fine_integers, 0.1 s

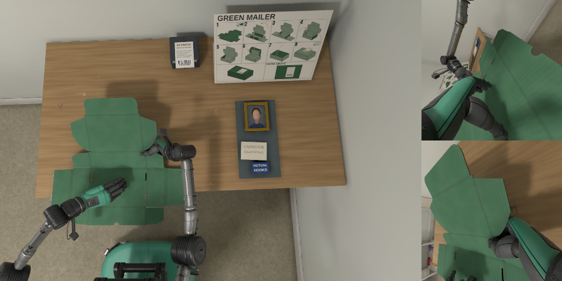R 663 -86 852, -40 86 -32, 70 6 -71, 0, tips 17 55 120, 20 69 124, 4 63 125, -12 64 120, -27 67 109. L 537 40 833, 51 -1 -86, -9 99 -6, 96, tips 16 12 123, 21 -106 124, 4 -107 125, -13 -107 122, -28 -104 102. Base. Camera 526 -355 1928, 18 0 -98, 0 -100 0
66324,-8611,85153,-15941,-10428,-2008,0,1718,5457,11958,2050,6900,12405,415,6346,12533,-1242,6397,12050,-2703,6675,10889,53671,3985,83296,-1354,26057,-520,9600,1565,1158,12288,2112,-10563,12421,374,-10665,12500,-1270,-10734,12163,-2816,-10441,10219,0,0,0

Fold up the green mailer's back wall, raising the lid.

67410,-7933,85092,-15732,-10731,-1744,0,1768,6682,11289,2056,6264,12262,489,5408,12122,-1243,6381,12045,-2714,6703,10890,53462,4185,82676,-1367,26063,-243,9587,1380,1205,12293,2089,-10502,12406,380,-10669,12496,-1282,-10742,12166,-2811,-10440,10220,-6,2,0
